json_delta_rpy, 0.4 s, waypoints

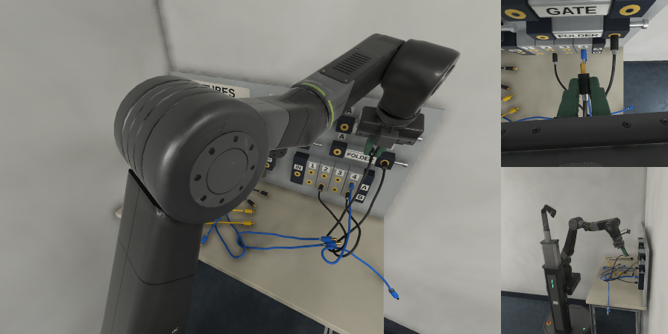R -199 -613 1130, 3 -43 -90, -100 -7 0, 13. Base. Head -63 37. Camera -132 -80 1417, 36 -71 -60, -89 -45 0

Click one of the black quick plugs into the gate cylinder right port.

{"arm": {"position": {"x": -53.1, "y": -27.6, "z": 14.7}, "rotation": {"roll": 0.5, "pitch": 0.2, "yaw": -4.0}, "grip": 0.00}, "base": {"forward": 0.0, "left": 0.1, "turn_left": 0.0}, "head": {"pan": 0.1, "tilt": 0.0}}
